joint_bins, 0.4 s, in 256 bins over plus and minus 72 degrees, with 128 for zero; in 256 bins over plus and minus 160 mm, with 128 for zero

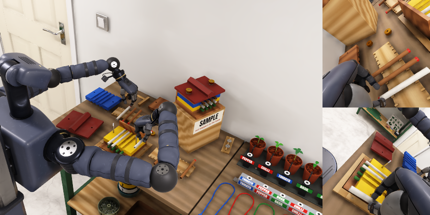R joints 111 77 -102 112 128 -75 -58, 407 -281 136, 1 -1 -100, 0 100 -1, 0, tips 15 36 124, 16 57 125, 7 45 64, -10 42 58, -21 41 52. L joints 82 10 -74 47 102 -71 -52, 657 -8 52, 0 0 -100, -12 99 0, 9, tips 16 -30 124, 15 -63 125, 6 -44 74, -10 -40 66, -22 -39 60. Torso joints 618. Base. Camera -501 -908 1153, 68 41 -61, 56 -83 7

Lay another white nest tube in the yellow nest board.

125 112 124 140 119 151 149 1 128 128 128 128 128 128 128 128 128 128 128 128 128 128 128 128 128 128 128 128 128 128 24 128 128 128 128 128 128 128 128 128 128 128 128 128 128 128 129 128 128 128
